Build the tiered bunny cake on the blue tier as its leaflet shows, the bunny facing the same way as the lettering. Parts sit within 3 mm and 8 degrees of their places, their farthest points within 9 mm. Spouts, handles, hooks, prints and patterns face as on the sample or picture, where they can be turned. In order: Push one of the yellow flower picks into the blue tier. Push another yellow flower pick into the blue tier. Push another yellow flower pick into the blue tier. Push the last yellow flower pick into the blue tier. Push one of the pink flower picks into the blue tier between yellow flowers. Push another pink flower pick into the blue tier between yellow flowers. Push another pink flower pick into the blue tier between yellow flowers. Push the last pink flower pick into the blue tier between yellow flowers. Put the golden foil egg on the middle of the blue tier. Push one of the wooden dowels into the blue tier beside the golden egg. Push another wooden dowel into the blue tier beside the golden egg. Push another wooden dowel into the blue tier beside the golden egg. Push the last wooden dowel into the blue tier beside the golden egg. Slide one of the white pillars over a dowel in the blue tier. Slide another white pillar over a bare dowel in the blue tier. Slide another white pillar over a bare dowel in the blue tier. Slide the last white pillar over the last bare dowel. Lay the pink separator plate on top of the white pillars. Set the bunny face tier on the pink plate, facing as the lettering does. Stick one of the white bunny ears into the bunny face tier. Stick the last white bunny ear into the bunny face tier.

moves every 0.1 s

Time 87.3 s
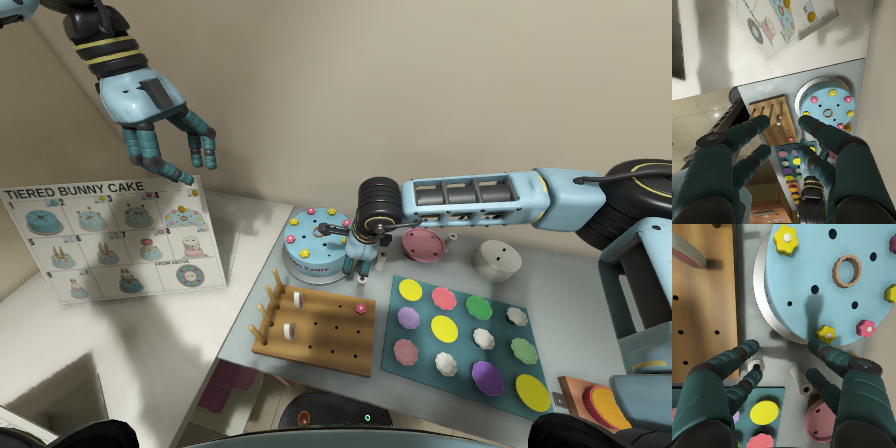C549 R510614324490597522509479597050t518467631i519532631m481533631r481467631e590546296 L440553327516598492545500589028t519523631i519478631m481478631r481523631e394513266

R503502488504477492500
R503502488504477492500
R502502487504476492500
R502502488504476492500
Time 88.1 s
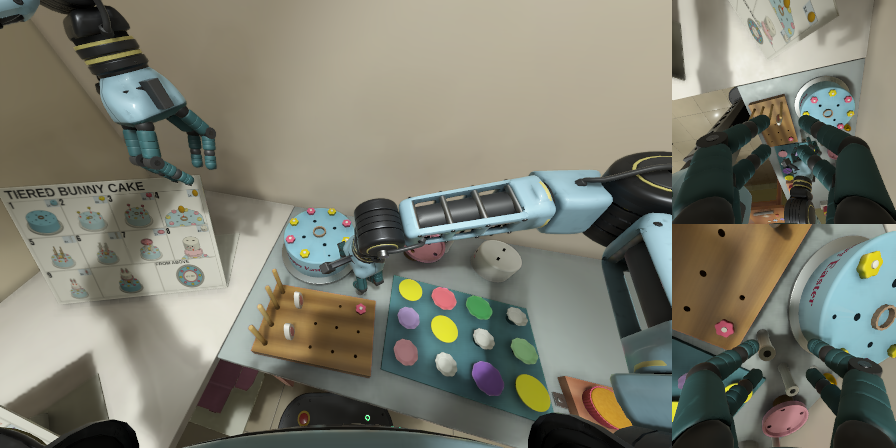C549 R512615317495596527456474586050t518467631i519532631m481533631r481467631e589544296 L440553327516598492545500589028t519523631i519478631m481478631r481523631e394513266

R503503488503477491500
R503504488503477491500e494494502
R502504488503476491500e495492502
R502504488503476491500
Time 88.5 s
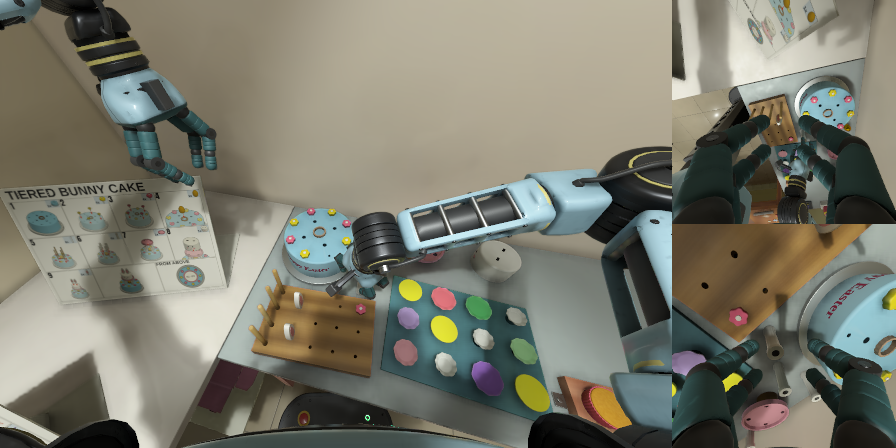C549 R513617314497596529436476573050t518467631i519532631m481533631r481467631e587543296 L440553327516598492545500589028t519523631i519478631m481478631r481523631e394513266

R502504488502477491500
R503505487502477490500
R503505488502477490500
R503506488502477490500
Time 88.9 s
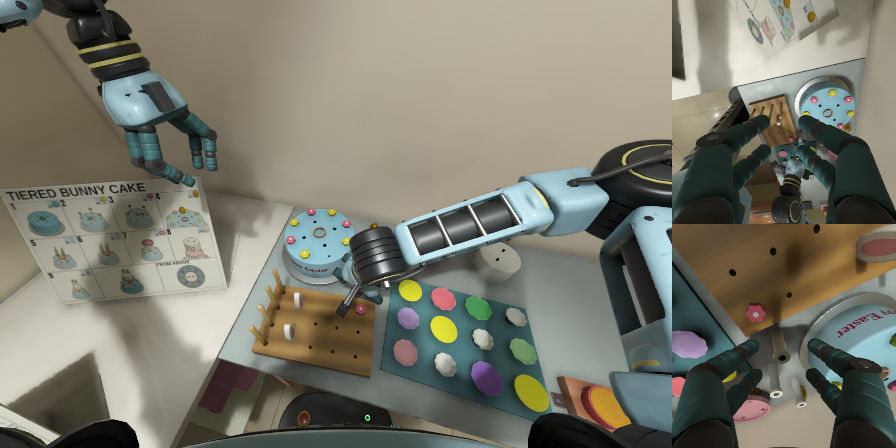C549 R513619310500595531415483550050t518467631i519532631m481533631r481467631e585541297 L440554327516598492545500589028t519523631i519478631m481478631r481523631e394513266

R503507488502477490500
R503508488502477490500
R503510488502478490500
R502514489501480491500
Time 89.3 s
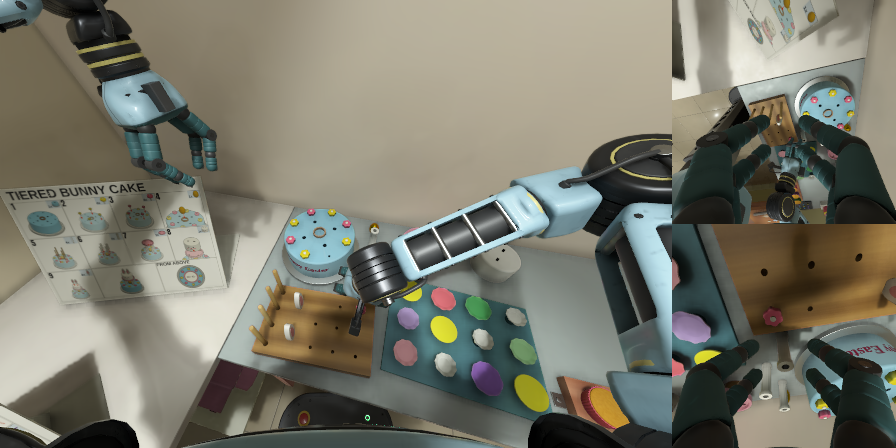C549 R514622306502594533404493526050t518467631i519532631m481533631r481467631e583540298 L440554327516598492545500589028t519523631i519478631m481478631r481523631e394513266

R502517490501483492500
R501513493501488495500
R501508496
R501502498500498499500
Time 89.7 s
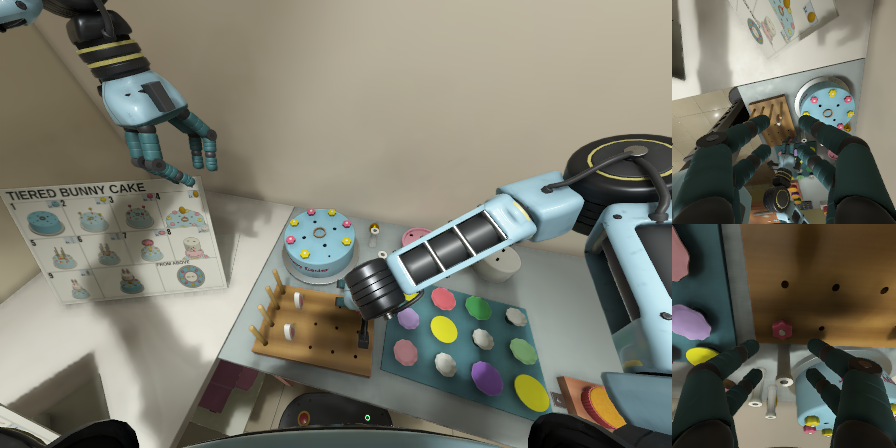C549 R514626304503594535401499511050t518467631i519532631m481533631r481467631e580541299 L440554327516598492545500589028t519523631i519478631m481478631r481523631e394513266

hold
hold
hold
R501507499t500512500i500488500m500488500r500512500
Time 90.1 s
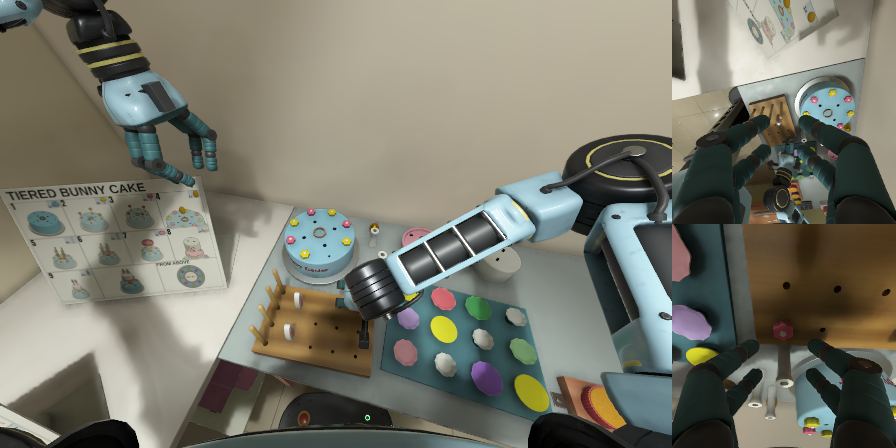C549 R514626304503594534401500511049t518467631i519532631m481532631r481468631e580541299 L440554327516598492545500589028t519523631i519478631m481478631r481523631e394513266

R501514499
R501517498t500512500i500487500m500488500r500512500
R501514498t500503499i500497499m500498499r500502499
R501509498t500505499i500493498m500493498r500507498
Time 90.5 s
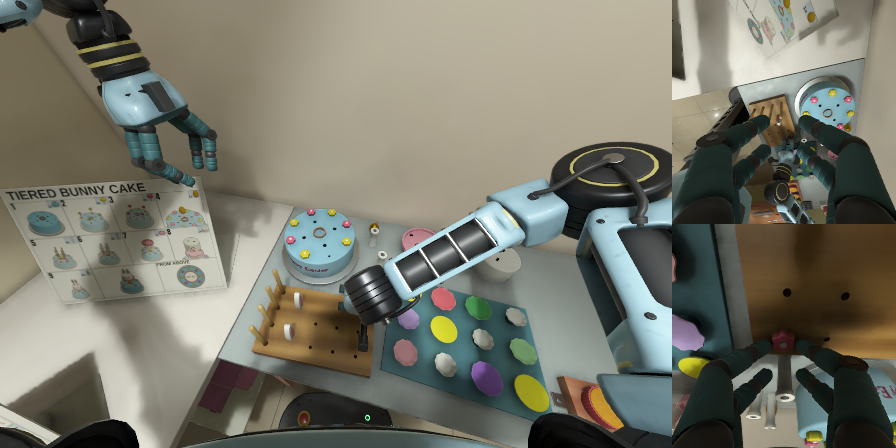C549 R515631304504594534401500511025t518479631i519520631m481521631r481479631e579544300 L440554327516598492545500589028t519523631i519478631m481478631r481523631e394513266

R501504499t500505500i500495500m500495500r500505500
Rt500504501m500496501r500504501
Rt500498500i500501500m500497501r500503501
Rt500503499i500495498m500497499r500503499
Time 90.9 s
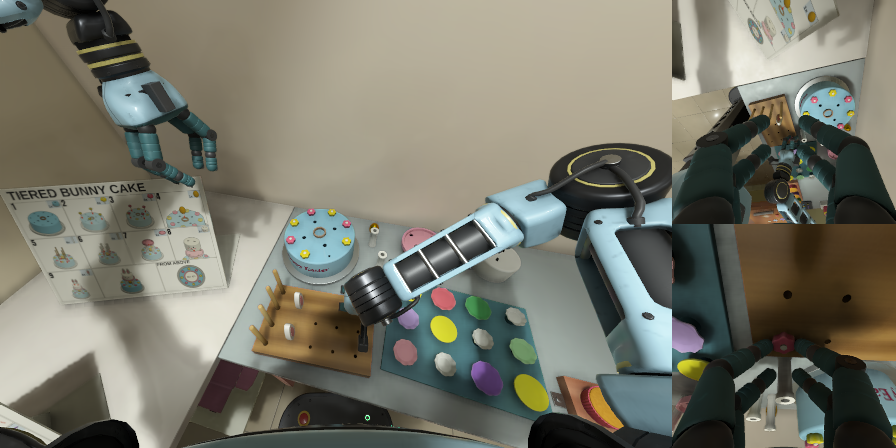C549 R515631304503594534401500511021t518481631i519518631m481516631r481484631e579544300 L440554327516598492545500589028t519523631i519478631m481478631r481523631e394513267

Rt500507497i500489496m500491496r500509496
Rt500511496i500484494m500487494r500513494
hold
R501499499t500510497i500484494m500493497r500508497
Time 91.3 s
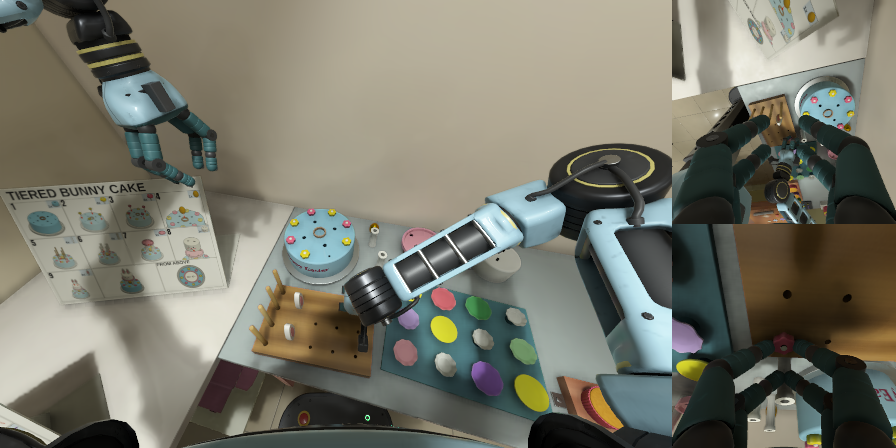C549 R515631304503594534401500511017t518484630i519516630m481507627r481494627e579544300 L440554327516598492545500589028t519523631i519478631m481478631r481523631e394513266

hold
R501496499t500506499i500489497m500500501r500500501
R500492499t500503500i500494499m500504502r500496502
R500486499
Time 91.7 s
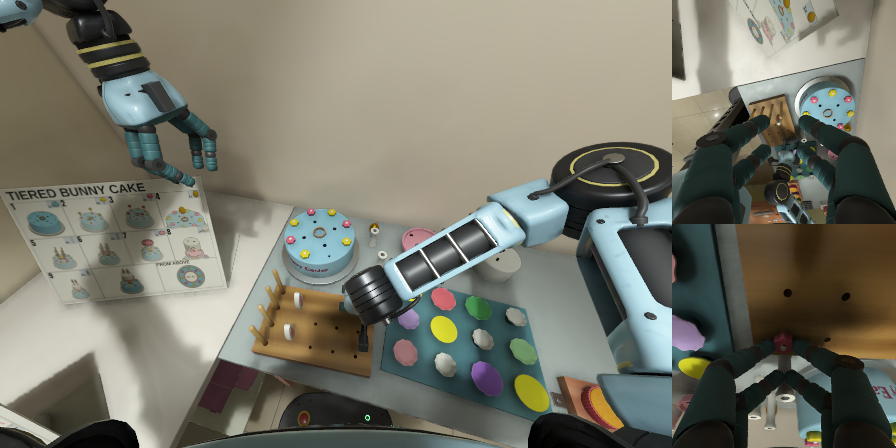C549 R515630304503594534401500511016t518484631i519516631m481509628r481492628e579544300 L440554327516598492545500589028t519523631i519478631m481478631r481523631e394513266

R500480500i500495498m500503501r500496501
R499473503500501500500i500495498m500503501
R495467508500503500500t500503499i500496499r500497501
R488463520499507500500m500502501
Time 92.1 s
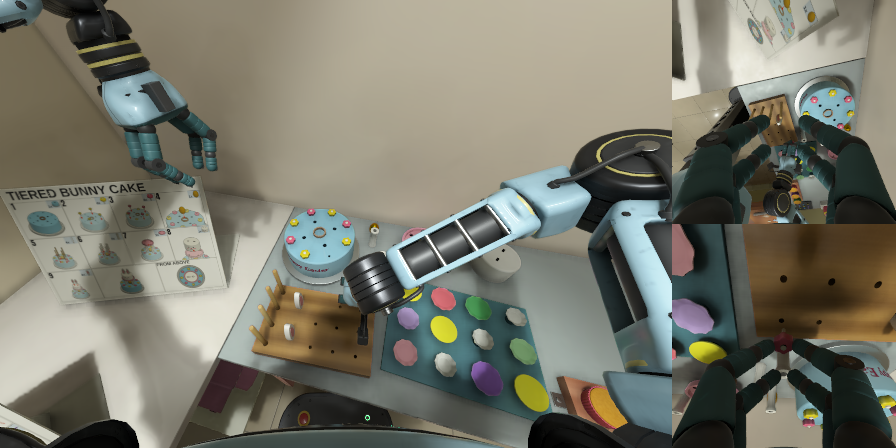C549 R514622305504594534401500512017t518483631i519516631m481511629r481489629e580540299 L440554327516598492545500589028t519523631i519478631m481478631r481523631e394513266

R480463533499511500500
R473465544500514500500i500495498
R468469550500516500500
R467476552501516500500
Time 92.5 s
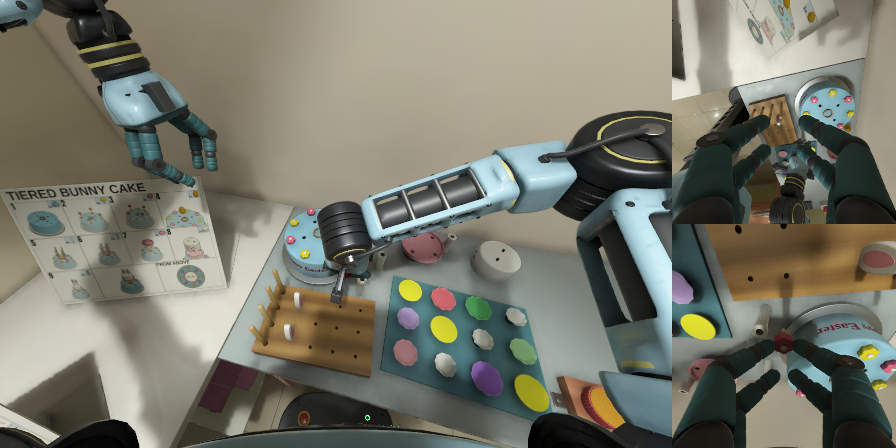C549 R505611319510594532404500527017t518483631i519516631m481512630r481488630e574535300 L440554327516598492545500589028t519523631i519478631m481478631r481523631e394513266

R469484550501516500500t500504498i500493497m500498499r500502499
R475495540501513500500t500505498i500492497m500497498r500504498
R483503529501510501500t500506498i500490497m500495498r500505498
R491506516t500508497i500487495m500493497r500507497
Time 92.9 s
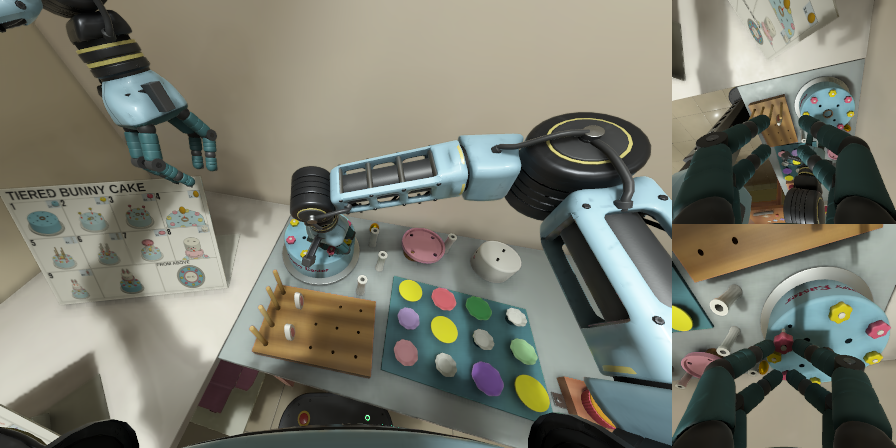C549 R498609332514594530409501541016t518484630i519516630m481509628r481492628e563537302 L440554327516598492545500589028t519523631i519478631m481478631r481523631e394513266

R496505507t500509497i500485494m500492497r500507497
Rt500508498i500488496m500497499r500503499
R501501499501500500500t500504499i500493498m500503501r500497501
R501500499t500503500i500495499m500505502r500495502
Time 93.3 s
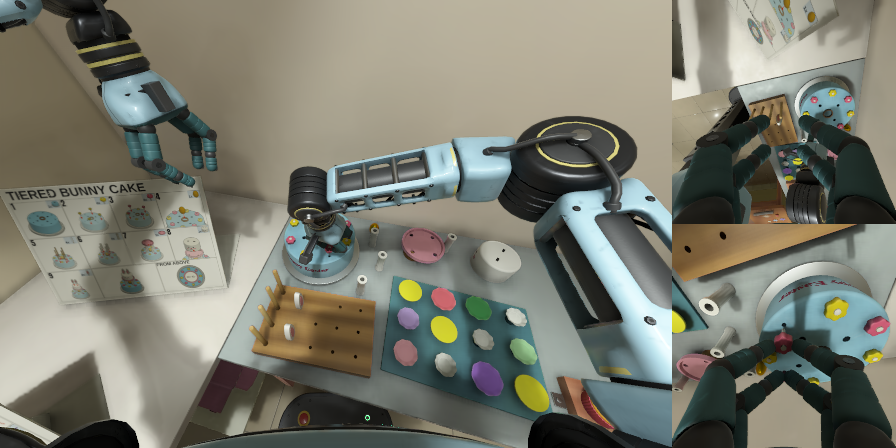C549 R497610333514594531409500542015t518484631i519516631m481508628r481492628e562538302 L440554327516598492545500589028t519523631i519478631m481478631r481523631e394513266

Rt500502499i500496499
R501500499501500501500m500504501r500496501
R501501498502501502500
R501503498
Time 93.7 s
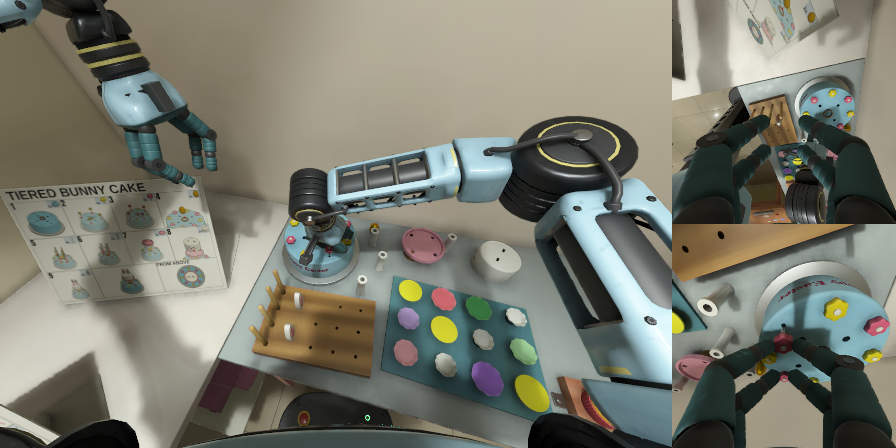C549 R497610333514594532409499542017t518483631i519516631m481512629r481488629e562538302 L440554327516598492545500589028t519523631i519478631m481478631r481523631e394513266

R501506498t500504499i500494498m500499500r500501500
R501508499m500498500r500502500
R501509499i500493498
R501508499
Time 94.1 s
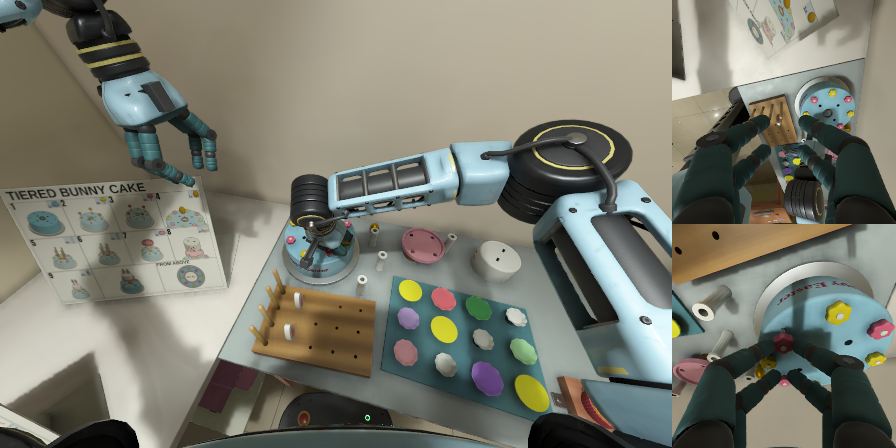C549 R497613333513594532410498543016t518483631i519516631m481511629r481489629e562539302 L440554327516598492545500589028t519523631i519478631m481478631r481523631e394513266

hold
hold
hold
R501501499t501505498i500492497m500498499r500502499
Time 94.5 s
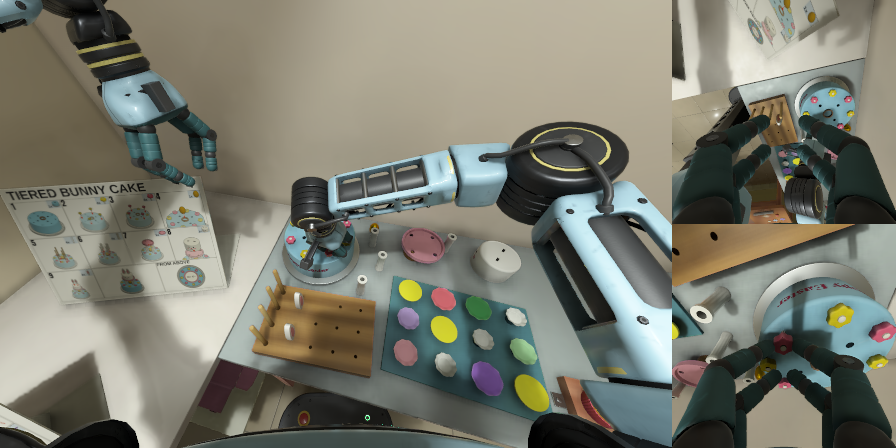C549 R497614333513594532410498543016t518483631i519516631m481510629r481490629e562539302 L440554327516598492545500589028t519523631i519478631m481478631r481523631e394513266

Rt501506498i500491497m500497499r500503499
Rt500505499i500493498
R501500499500501500500t500501500i500498499m500501500r500499500
Rt499498500i500501500m500503501r500497501
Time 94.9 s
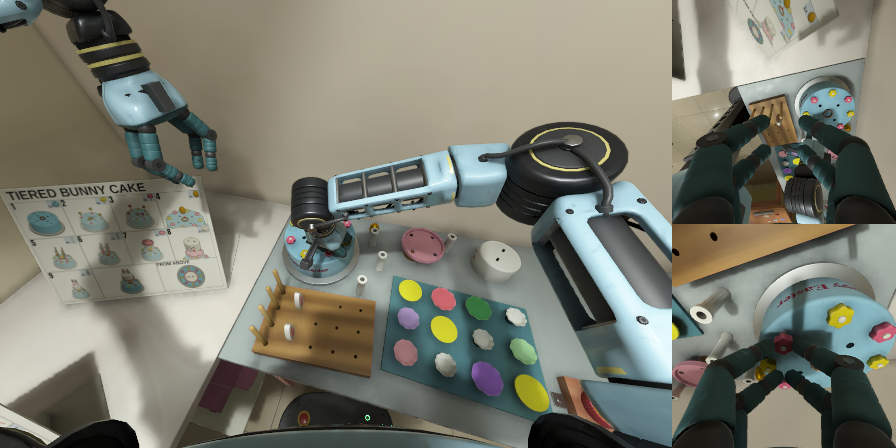C549 R497614333513594532410498543017t518483631i519516631m481509628r481491628e562539302 L440554327516598492545500589028t519523631i519478631m481478631r481523631e394513266

Rt500496500i500504500m500506501r500494501
R501499499501501500500t500495500i500505500m500507501r500493501
R501493499501500500500
R502486499i500503500m500506501r500494501
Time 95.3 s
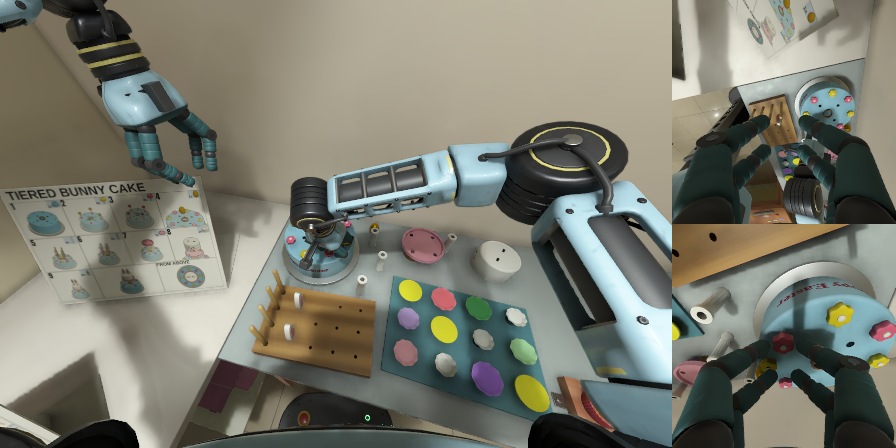C549 R497613333514594533410498544026t518478631i519521631m481516629r481485629e562539302 L440554327516598492545500589028t519523631i519478631m481478631r481523631e394513266

R505484497500499500500i500502500m500506501r500494501
R509487495m500505501r500494501
R514492493m500504501r500496501
R517496493
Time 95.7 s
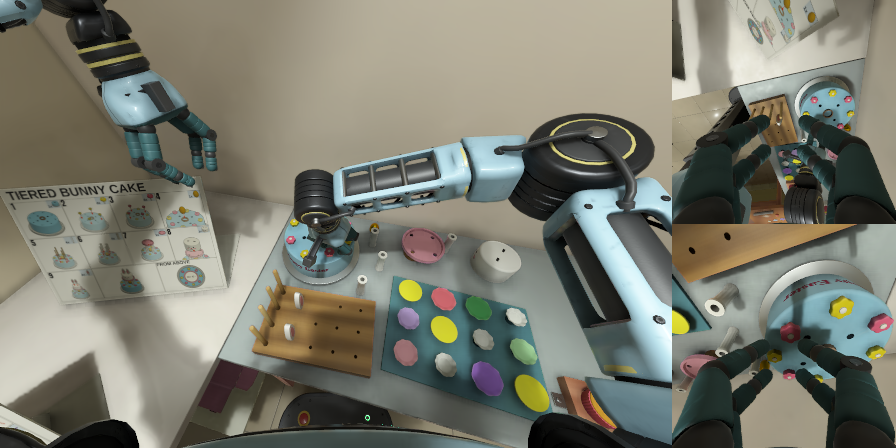C549 R499609332513594533410498543028t518478631i519522631m481521631r481479631e564537302 L440554327516598492545500589028t519523631i519478631m481478631r481523631e394513266

R514503494
R509508496r500499500
R504513498m500501500
R501514499
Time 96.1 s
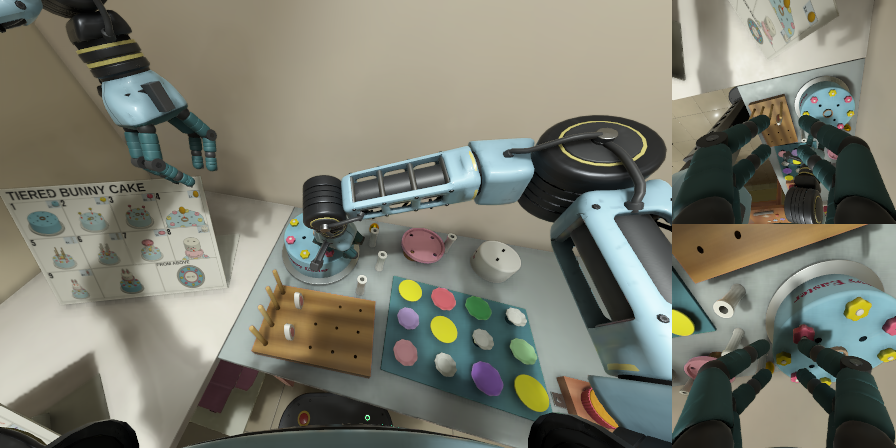C549 R502612331513594533410498543028t518478631i519522631m481522631r481478631e567537301 L440554327516598492545500589028t519523631i519478631m481478631r481523631e394513266

R501515499
R501515499
Ri500501501
Ri500501501
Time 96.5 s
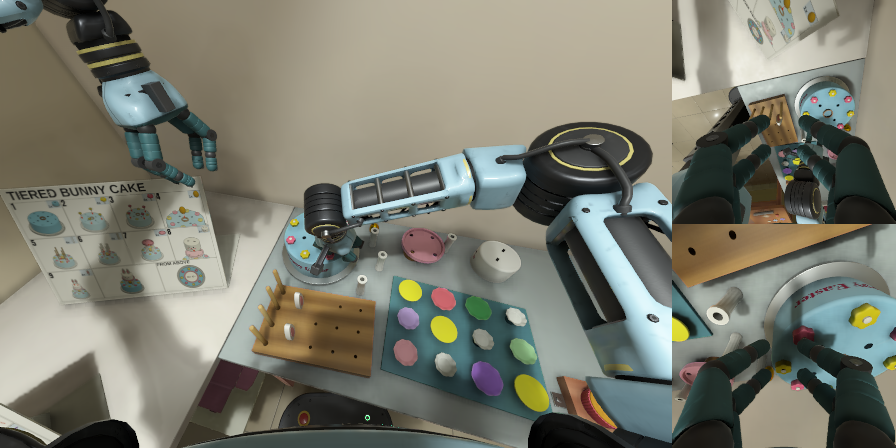C549 R502615331513594533410497543028t518478631i519522630m481522631r481478631e567539302 L440554327516598492545500589028t519523631i519478631m481478631r481523631e394513266

R501499499i500502501
R501493499
R501488499i500502501
R501486499
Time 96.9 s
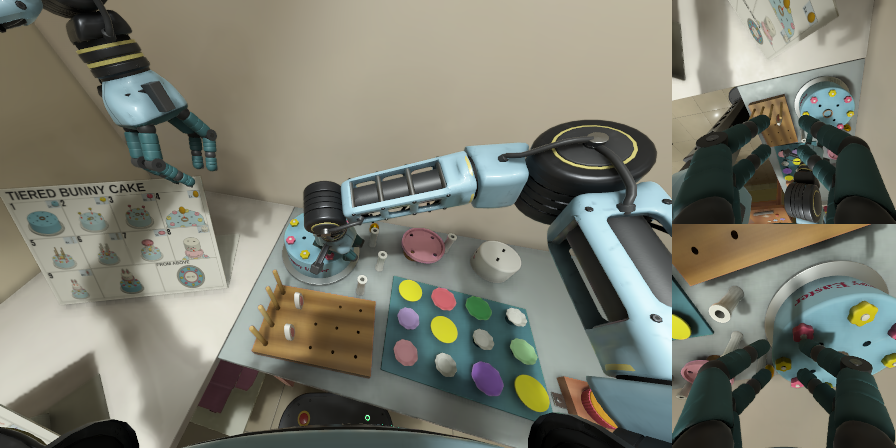C549 R502613330513594533410498543029t518478631i519523631m481522631r481478631e567539302 L440554327516598492545500589028t519523631i519478631m481478631r481523631e394513266

R501489499i500499500
hold
hold
hold
hold
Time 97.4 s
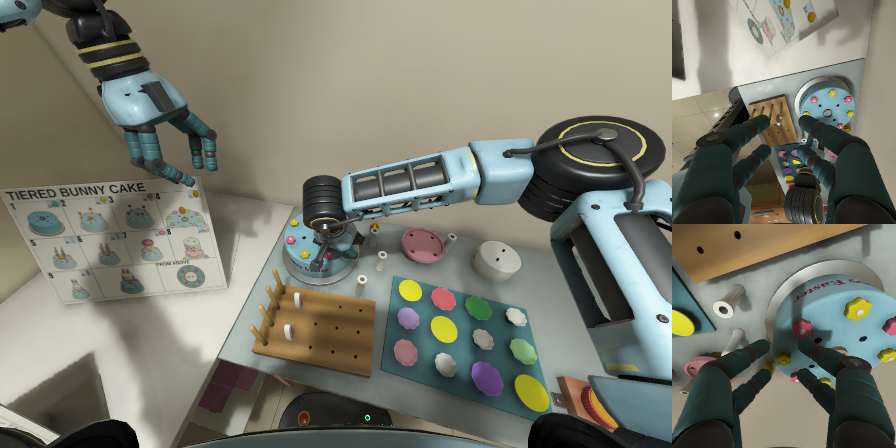C549 R502611331513594533410498543029t518478631i519522631m481522631r481478631e567537301 L440554327516598492545500589028t519523631i519478631m481478631r481523631e394513266

R502496500501506502500t500494500i500506500m500506500r500494500
R503493501501512505500
R504491503502518507500
R505493504502521508500
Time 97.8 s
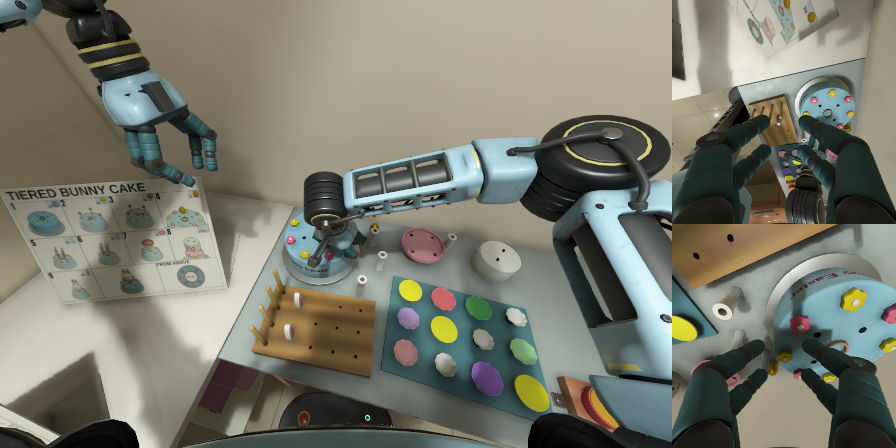C549 R503610331513594532415494552039t518472631i519527631m481527631r481473631e568537301 L440554327516598492545500589028t519523631i519478631m481478631r481523631e394513266

R505495504502523508500
R505497504502523508500
R505497504503524508500
R506498504503524508500
